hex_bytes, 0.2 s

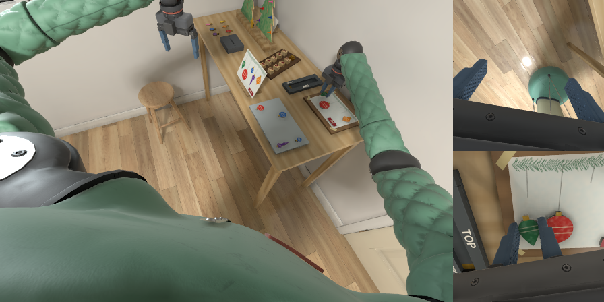R 501 669 718, 0 100 0, 51 0 -86, 27. L -167 413 661, 0 100 0, 93 0 -38, 110. Base. Head 22 60. Camera 721, 0 87 49, 100 0 0

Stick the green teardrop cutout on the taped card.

87C80683F7FC7F295CC96800800800800800800000800800800800800
